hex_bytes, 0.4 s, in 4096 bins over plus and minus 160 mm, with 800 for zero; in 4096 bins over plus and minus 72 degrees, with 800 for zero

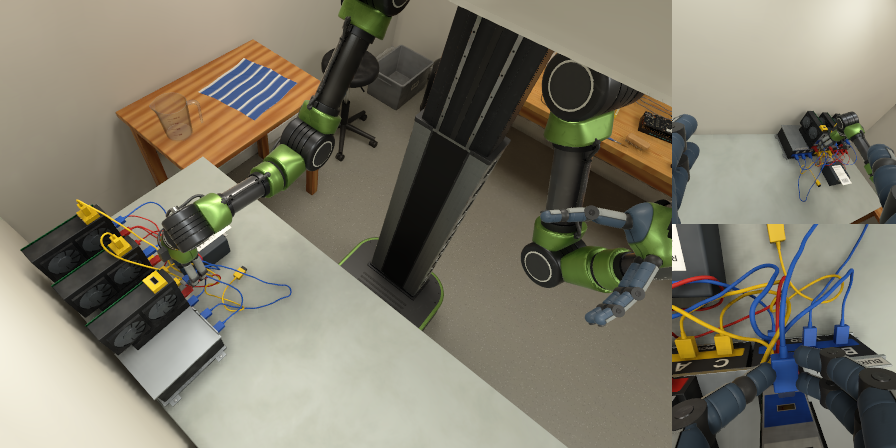R -288 907 442, 2 99 -14, 79 -10 -61, 13, tips 0 -15 144, 12 16 146, -12 15 146. L 365 468 261, -91 29 -29, -38 -34 86, 126, tips 0 75 145, 12 -74 147, -12 -74 147. Base. Camera 1934, 6 83 55, 100 -7 0

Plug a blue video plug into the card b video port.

800800800800800800FFF800800800800800800800800800800800800800800800000800800800800800800800800800800800800
